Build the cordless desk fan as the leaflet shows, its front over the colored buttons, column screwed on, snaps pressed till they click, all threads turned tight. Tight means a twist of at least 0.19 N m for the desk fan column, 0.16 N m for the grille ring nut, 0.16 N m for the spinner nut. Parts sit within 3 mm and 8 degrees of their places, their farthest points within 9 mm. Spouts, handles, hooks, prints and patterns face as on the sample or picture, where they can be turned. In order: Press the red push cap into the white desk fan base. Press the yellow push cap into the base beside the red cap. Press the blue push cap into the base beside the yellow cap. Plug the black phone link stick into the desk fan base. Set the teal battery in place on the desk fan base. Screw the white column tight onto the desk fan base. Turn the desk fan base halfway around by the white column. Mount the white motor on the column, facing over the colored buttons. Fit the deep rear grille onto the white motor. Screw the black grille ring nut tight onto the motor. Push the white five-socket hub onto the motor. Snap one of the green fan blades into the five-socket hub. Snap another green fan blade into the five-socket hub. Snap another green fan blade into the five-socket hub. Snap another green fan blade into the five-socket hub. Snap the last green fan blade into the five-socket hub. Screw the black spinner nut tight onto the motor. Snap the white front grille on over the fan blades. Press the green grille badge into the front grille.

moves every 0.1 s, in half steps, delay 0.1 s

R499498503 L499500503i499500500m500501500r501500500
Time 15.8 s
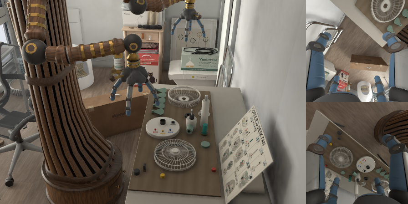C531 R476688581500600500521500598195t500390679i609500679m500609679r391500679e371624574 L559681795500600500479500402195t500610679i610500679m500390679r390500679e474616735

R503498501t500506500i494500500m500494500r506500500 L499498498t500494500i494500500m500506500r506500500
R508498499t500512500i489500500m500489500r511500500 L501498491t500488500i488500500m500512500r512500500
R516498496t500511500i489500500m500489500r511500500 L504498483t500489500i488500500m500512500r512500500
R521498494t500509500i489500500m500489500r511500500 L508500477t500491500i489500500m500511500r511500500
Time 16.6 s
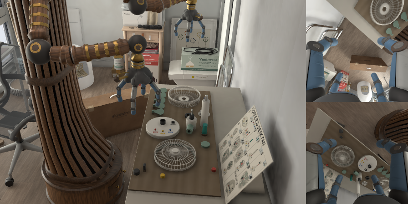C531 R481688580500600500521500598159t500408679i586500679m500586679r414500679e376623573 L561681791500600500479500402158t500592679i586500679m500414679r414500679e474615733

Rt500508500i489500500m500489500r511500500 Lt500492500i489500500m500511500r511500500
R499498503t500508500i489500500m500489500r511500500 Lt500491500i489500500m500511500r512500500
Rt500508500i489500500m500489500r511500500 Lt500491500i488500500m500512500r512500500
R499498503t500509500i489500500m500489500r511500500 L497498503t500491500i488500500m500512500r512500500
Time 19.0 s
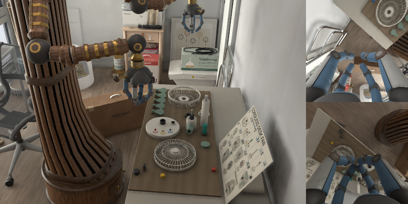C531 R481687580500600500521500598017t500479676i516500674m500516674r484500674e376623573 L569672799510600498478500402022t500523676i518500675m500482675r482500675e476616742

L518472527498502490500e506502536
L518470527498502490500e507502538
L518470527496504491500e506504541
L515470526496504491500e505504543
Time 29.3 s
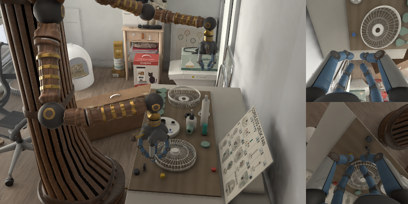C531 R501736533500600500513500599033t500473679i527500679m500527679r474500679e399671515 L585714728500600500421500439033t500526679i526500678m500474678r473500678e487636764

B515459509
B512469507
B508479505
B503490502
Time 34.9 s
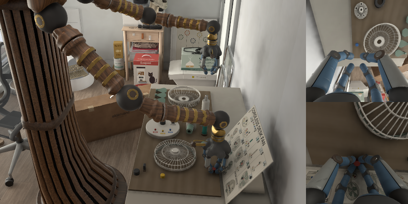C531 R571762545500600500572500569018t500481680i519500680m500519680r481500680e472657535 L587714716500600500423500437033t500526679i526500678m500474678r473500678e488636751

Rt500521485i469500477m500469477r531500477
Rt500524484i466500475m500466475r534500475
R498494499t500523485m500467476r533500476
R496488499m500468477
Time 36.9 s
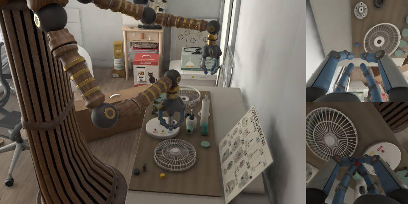C531 R514739608501600499500501600015t500483678i517500678m500517678r483500678e447675528 L587714716500600500423500437033t500526679i526500678m500474678r473500678e488636751

R421528572502470501500e500510521
R445548547501478502500
R468552526501486502500
R484538511
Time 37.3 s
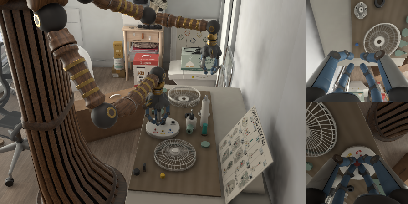C531 R502747620500600499484501599015t500483678i517500678m500517678r483500678e446677532 L587714716500600500423500437033t500526679i526500678m500474678r473500678e488636751

R496520501
hold
hold
hold
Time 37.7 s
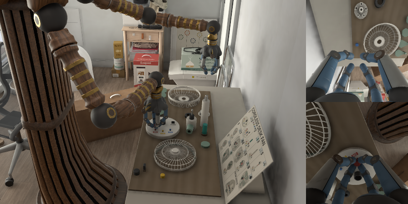C531 R501751621499600500482500598015t500483678i517500678m500517678r483500678e445678533 L587714716500600500423500437033t500526679i526500678m500474678r473500678e488636751

R497500497
hold
hold
hold
R499506502
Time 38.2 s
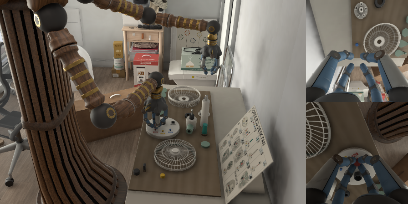C531 R501751620500600500482500598015t500483678i517500678m500517678r483500678e445678532 L587714716500600500423500437033t500526679i526500678m500474678r473500678e488636751

R497514505499500498500
R497518503
R498518501
R498514499
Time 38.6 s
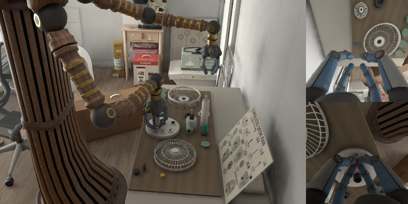C531 R501755621500600500482500598015t500483678i517500678m500517678r483500678e445679534 L587714716500600500423500437033t500526679i526500678m500474678r473500678e488636751

R498508499
R499506498
hold
hold
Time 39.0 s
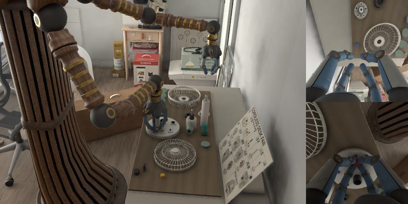C531 R501756621500600500482500598015t500483678i517500678m500517678r483500678e444679534 L587714716500600500423500437033t500526679i526500678m500474678r473500678e488636751

R497510497t500525482i462501471m499463471r537499471
R497520497t500529479i458501465m499458465r542499465
R497526497t500530479i457501464
R499532496t500530478i457500464m500457464r543500464
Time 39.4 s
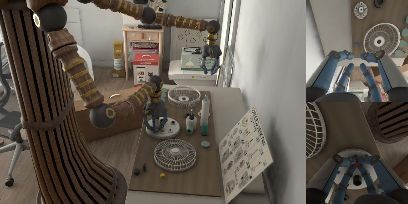C531 R501757621501600500482500598014t500483677i517500677m500517677r483500678e444679534 L586714716500600500423500437033t500526679i526500678m500474678r473500678e488636751

R499536498
R499538498
hold
R499536496
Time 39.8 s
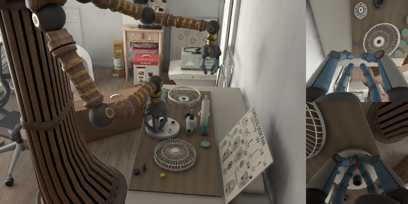C531 R501757621500600500483500598014t500483677i517500677m500517677r484500677e444679534 L586714716500600500423500437033t500526679i526500678m500474678r473500678e489636750

R499524496
R499510496
R499500496
R497492497
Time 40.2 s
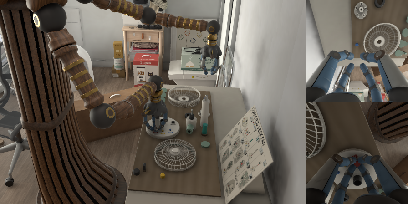C531 R501757621500600500482500598014t500483677i517500677m500517677r484500677e444679534 L587715716500600500423500437033t500526679i526500678m500474678r473500678e489636751

R497492497
hold
hold
hold
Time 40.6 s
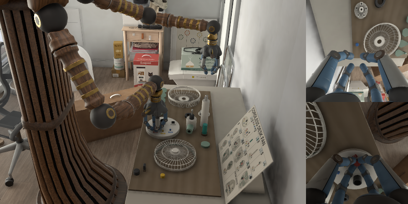C531 R501757621500600500482500598014t500483677i517500678m500517678r483500677e444679534 L587714716500600500423500437033t500526679i526500678m500474678r473500678e488636751

R499496498t500523485i466500475m500466475r534500475
R499498498t500508495i487500493m500487493r513500493
Rt500499500i501500500m500501500r499500500
Rt500499500m500501500r499500500
R497494497t500499499i501500499m500501499r499500499
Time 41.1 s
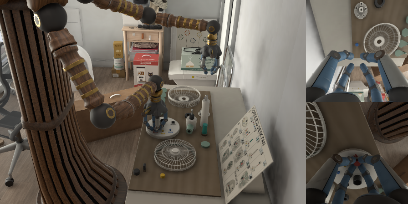C531 R501756621500600500483500598019t500481678i520500678m501519678r481500678e444679534 L587714716500600500423500437033t500526679i526500678m500474678r473500678e488636751

R497482497t500498499i501500499m500501499r499500499
R498462494t500494500i505500500m500505500r494500500
R501446487500498500500t500494501i506500500m500506500r493500500
R503440460500496500500i506500501m499506501r494500501
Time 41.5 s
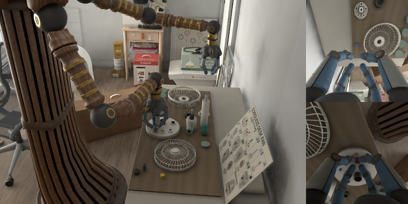C531 R501749620500600500482500598027t500476678i523500678m501523678r477500678e445678532 L587714716500600500423500437033t500526679i526500678m500474678r473500678e488636751

R508442425500494500500t500498501
R513456392501492502500r498500501
R516470371501492502500t500499501
R513480361501492502500
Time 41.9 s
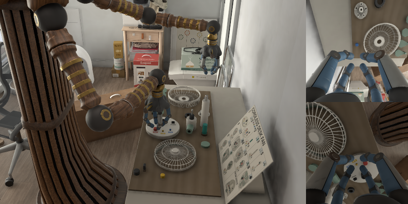C531 R504739599501600500477500597033t500474679i526500678m500526678r474500679e440671516 L587714716500600500423500437033t500526679i526500678m500474678r473500678e488636751

R510486360501492502500
R510492360499492502500
R509498362498494501500
R509502362500494500500
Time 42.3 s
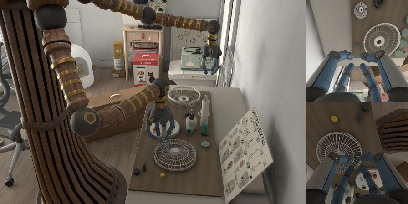C531 R507738565500600500471500596033t500474679i526500678m500526679r474500679e430662498 L587714716500600500423500437033t500526679i526500678m500474678r473500678e488636751

R507508363500492500500
R505520370500492500500
R504534382498492501500
R503548414498494501500
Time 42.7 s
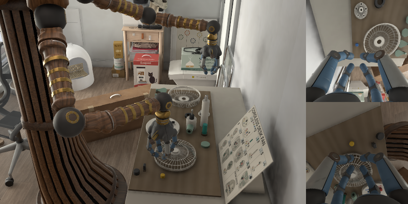C531 R509742541500600500465499594033t500474679i526500678m500526679r474500679e420654487 L587714716500600500423500437033t500526679i526500678m500474678r473500678e488636751

R501556452500496500500
R499546482
R499528496
R499512502
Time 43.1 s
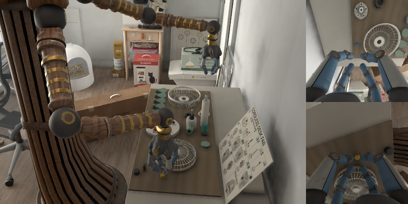C531 R509752534499600501464499593033t500474679i526500678m500526679r474500679e418655488 L587714716500600500423500437033t500526679i526500678m500474678r473500678e488636751

hold
hold
hold
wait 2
R499498502
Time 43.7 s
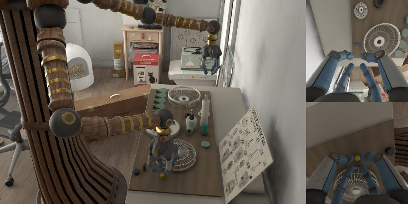C531 R509752534500600501464499593033t500474679i526500678m500526679r474500679e418656488 L587714716500600500423500437033t500526679i526500678m500474678r473500678e488636751

hold
hold
hold
R499512502
R499524502
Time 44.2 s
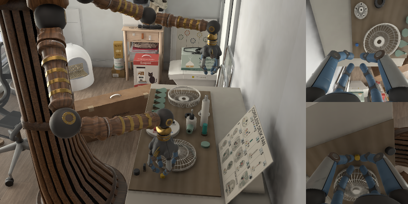C531 R509753535500600500464499593033t500474679i526500678m500526679r474500679e419656489 L587714716500600500423500437033t500526679i526500678m500474678r473500678e488636751

R497536503498500499500
R497542503
R499534502
R498518501
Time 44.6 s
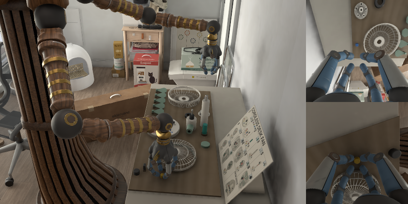C531 R509761535500600500464500593033t500474679i526500678m500526679r474500679e419659491 L587714716500600500423500437033t500526679i526500678m500474678r473500678e488636751

hold
hold
hold
Rt500503500i498500500m500498500r502500500
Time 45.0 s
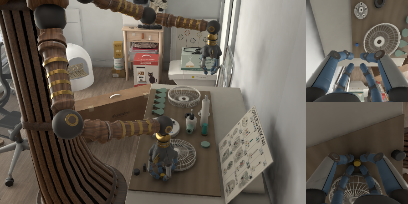C531 R509762535500600499464501593032t500474679i526500678m500526679r474500679e419660492 L587714716500600500423500437033t500526679i526500678m500474678r473500678e488636751

Rt500505500i496500500m500496500r505500500
Rt500505500
Rt500505500i496500500m500495500r505500500
Rt500505500i496500500m500495500r505500500
Rt500505500i496500500m500495500r505500500
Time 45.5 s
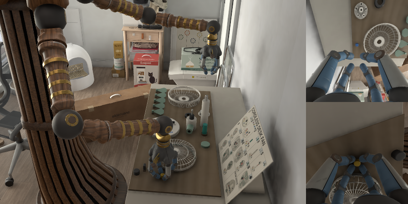C531 R509762535500600500464501593022t500480679i522500679m500522679r479500679e419660492 L587714716500600500423500437033t500526679i526500678m500474678r473500678e488636751

Rt500505500i495500500m500495500r505500500
Rt500500499i495500500m500500499r501500499
Rt500506497i493500497m500492496r508500496
Rt500515491i481500488m500478487r521500487
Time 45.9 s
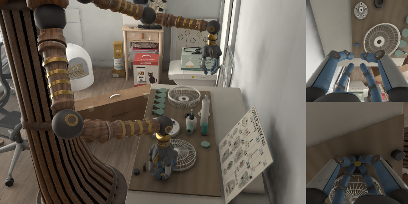C531 R509762535500600500464501593019t500482680i519500680m500520679r481500679e419659492 L587714716500600500423500437033t500526679i526500678m500474678r473500678e488636751

Rt500524485i470500478m500467478r532500478
Rt500525484i467500476m500465476r535500476
Ri468500477r534500476
R498492501
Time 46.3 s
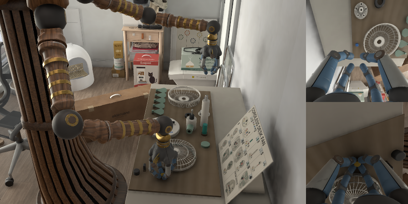C531 R509762535500600500464501593015t500484678i517500678m500518678r483501678e419660492 L587714716500600500423500437033t500526679i526500678m500474678r473500678e488636751

R498484501
R499462502500498500500
R498442509
R497432532500496500500
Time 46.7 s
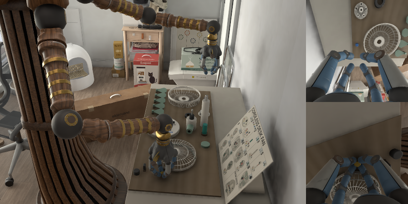C531 R509757536500600499463501593015t500484678i517500678m500519678r483501678e419657489 L587714716500600500423500437033t500526679i526500678m500474678r473500678e488636751

R494432560500494500500
R495442593501492502500
R498456617501492502500
R500468631500492500500
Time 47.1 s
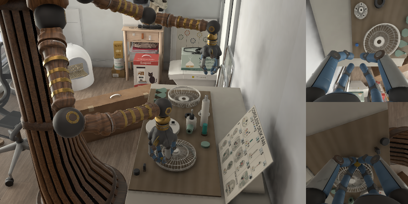C531 R509742554500600500458500591015t500484678i517500678m500519678r483501678e426657492 L587714716500600500423500437033t500526679i526500678m500474678r473500678e488636751

R501476635500492500500
R503484634502492501500
R503488634502492499500
R504494634500492500500
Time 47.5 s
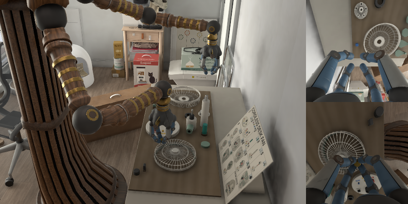C531 R509739580500600500454500589015t500484678i517500678m500519678r483501678e441662505 L587714716500600500423500437033t500526679i526500678m500474678r473500678e488636751

R506498631500492500500
R506512625502492499500
R505526613502492499500
R502544582
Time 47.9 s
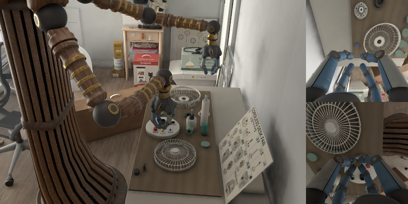C531 R511740608499600499448500586015t500484678i517500678m500519678r483501678e455666524 L587714716500600500423500437033t500526679i526500678m500474678r473500678e488636751

R503554547501496498500
R500544516
R500526500
R498510494
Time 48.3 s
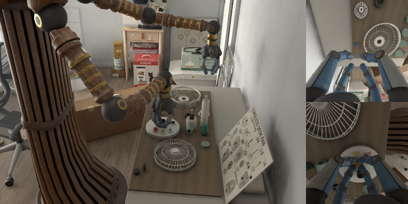C531 R512750618499600499446500584015t500484678i517500678m500519678r483501678e457669530 L587714716500600500423500437033t500526679i526500678m500474678r473500678e488636751

hold
hold
hold
hold
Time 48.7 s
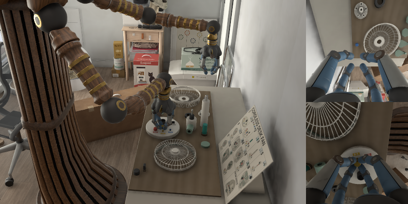C531 R512751618500600500446500584015t500484678i517500678m500519678r483501678e456669530 L587714716500600500423500437033t500526679i526500678m500474678r473500678e488636751

hold
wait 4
R497500497
hold
hold
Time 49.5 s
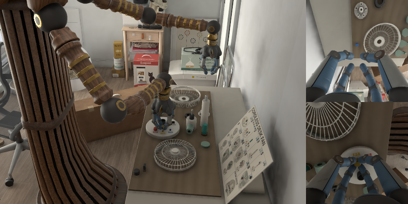C531 R512751617500600500446500584015t500484678i517500678m500519678r483501678e456669529 L587714716500600500423500437033t500526679i526500678m500474678r473500678e488636751

hold
R498504501
R498512501
R498518501
R498518501
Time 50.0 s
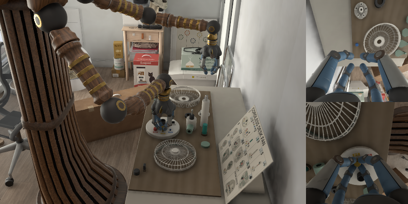C531 R512753618500600500446500584015t500484678i517500678m500519678r483501678e456670530 L587714716500600500423500437033t500526679i526500678m500474678r473500678e488636751

R498514501
R498510499
hold
hold
